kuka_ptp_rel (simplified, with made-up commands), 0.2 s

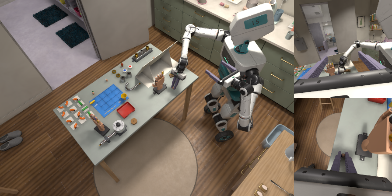R joints 96 29 -108 98 -102 54 38, 543 -54 55, 33 24 -91, 59 -81 0, 17. L joints 41 50 20 135 -65 74 4, 326 146 472, 38 -92 -11, -92 -38 -2, 128. Torso joints 379. Base. Camera 871 992 1526, -4 -56 -83, -98 18 -7

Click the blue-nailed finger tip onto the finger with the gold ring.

R: PTP_REL {A1 1.60, A2 0.43, A3 1.14, A4 0.55, A5 1.88, A6 1.64, A7 -0.76}
R: GRIP(0.0)
